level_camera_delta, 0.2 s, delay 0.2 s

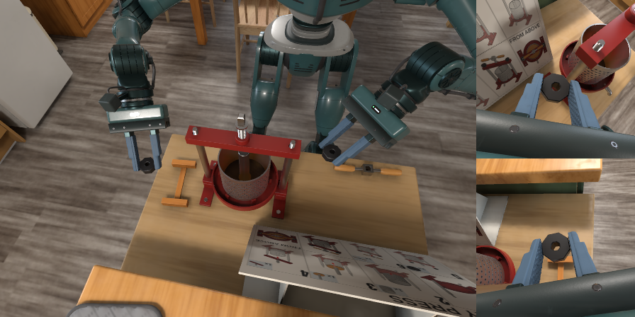R -214 493 279, 6 68 -73, -100 -1 -9, 34. L 166 455 276, -65 68 -33, -46 0 89, 34. Base. Camera 1472, -4 86 50, 100 4 0

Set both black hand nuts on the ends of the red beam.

R535433559500502500466 L465448527500488500466 B500500500
